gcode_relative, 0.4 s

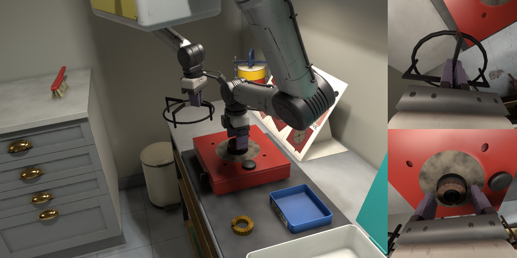R 256 35 882, 0 0 -100, -33 -95 1, 73. L 231 232 959, 0 0 -100, -90 -44 0, 6. Base. Camera -327 -699 1460, 43 76 -49, 83 -54 -10

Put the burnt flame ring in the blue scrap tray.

T1 G91 G1 X0.4 Y0.6 Z-9.7
T2 G91 G1 X0.0 Y0.0 Z0.0 A0.0 B0.0 C0.0 S0.0
